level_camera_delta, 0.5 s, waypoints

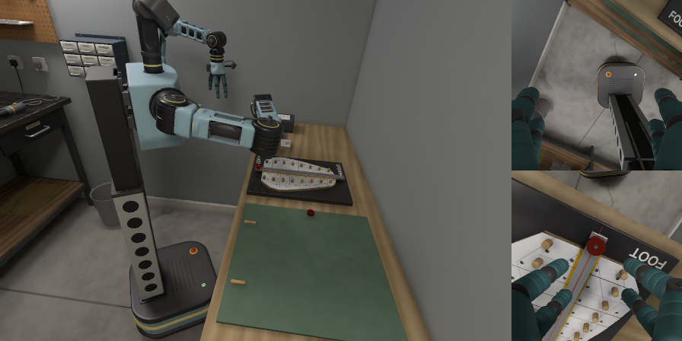R 59 564 1035, 7 100 3, -32 0 95, 54, tips 18 -36 131, 19 35 131, -19 35 131, -19 -35 131. L -161 386 1293, 0 100 0, 40 0 -92, 112, tips 19 66 131, 19 -66 131, -19 -66 131, -19 66 131. Base. Camera 678, 3 54 84, 100 -5 0

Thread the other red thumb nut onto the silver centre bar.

R500500501500500500501t500500500i500500500m500500500r500500500 L500500501500500500500 B494486542
